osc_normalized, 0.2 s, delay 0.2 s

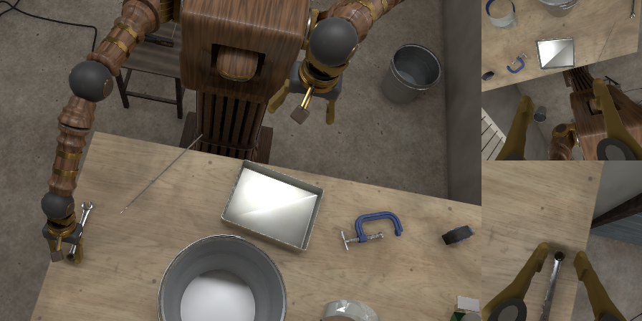R 686 -348 37, 40 -1 -92, -2 -100 0, 45. L 404 150 525, 0 0 -100, 0 -100 0, 100. Camera 853 28 1253, -40 3 -92, -16 98 10

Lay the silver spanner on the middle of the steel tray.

[0.000, 0.000, 0.000, 0.000, 0.000, 0.000, 0.09, 0.000, 0.000, 0.000, 0.000, 0.000, 0.000, -1.00]
